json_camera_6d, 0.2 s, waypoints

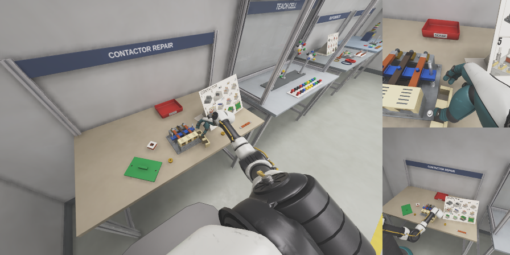R 62 22 879, -47 75 47, -35 -64 68, 63, tips 15 8 124, 24 86 125, 6 86 125, -10 40 66, -21 39 60. Base. Head -32 46. Camera 709, 0 -69 -72
{"arm": {"position": [0.062, 0.022, 0.879], "rotation": [-0.813, -0.157, -0.560, -0.347, -0.642, 0.684], "gripper": 0.063, "thumb": [0.015, 0.008, 0.124], "index": [0.024, 0.086, 0.125], "middle": [0.006, 0.086, 0.125], "ring": [-0.010, 0.040, 0.066], "little": [-0.021, 0.039, 0.060]}, "base": [0.000, 0.000, 0.000], "head": [-0.550, 0.801]}

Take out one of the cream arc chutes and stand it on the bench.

{"arm": {"position": [0.062, 0.031, 0.889], "rotation": [-0.811, -0.156, -0.563, -0.354, -0.635, 0.687], "gripper": 0.063, "thumb": [0.015, 0.008, 0.124], "index": [0.024, 0.086, 0.125], "middle": [0.006, 0.085, 0.125], "ring": [-0.010, 0.040, 0.066], "little": [-0.021, 0.039, 0.060]}, "base": [0.000, 0.000, 0.000], "head": [-0.549, 0.801]}
